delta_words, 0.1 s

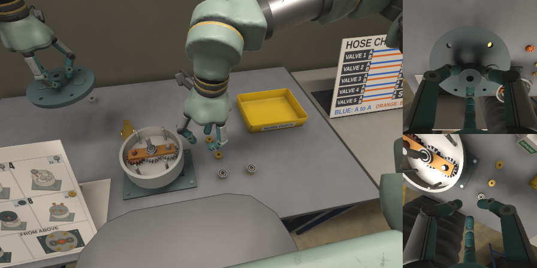R 7 374 278, -6 100 -1, 98 6 19, 34, tips 0 -25 146, 22 12 147, -22 12 147. L -373 315 426, 0 100 0, 76 0 65, 33, tips 0 25 145, 21 -12 146, -21 -11 146. Camera 576, 0 79 61, 100 0 0

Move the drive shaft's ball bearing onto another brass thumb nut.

R left 78 up 19 away 4 tipnear 1 tipleft 2 open 1t500501500i500500500m500500500 L up 2 close 14t501473485i464523469m532517479
